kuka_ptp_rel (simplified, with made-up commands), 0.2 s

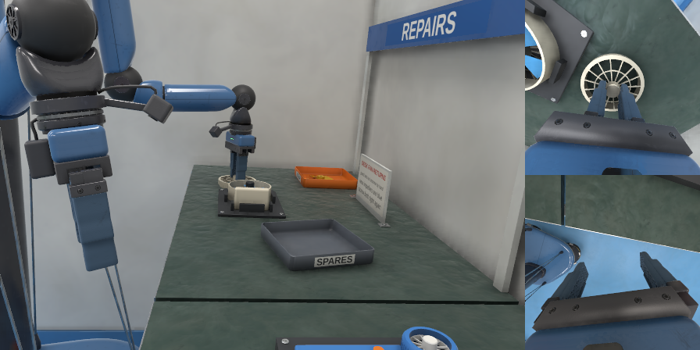R joints 34 8 103 5 -102 109, 450 -442 146, 17 -2 -98, 62 -78 12, 94. L joints 24 0 93 0 -93 18, 403 359 34, -1 0 -100, -66 75 1, 25. Torso joints 777. Base. Camera 700 -825 335, -18 95 -24, 98 20 7

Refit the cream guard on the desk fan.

L: PTP_REL {A1 -0.10, A2 -0.16, A3 3.98, A4 -0.01, A5 -3.82, A6 0.32}
L: GRIP(0.2)
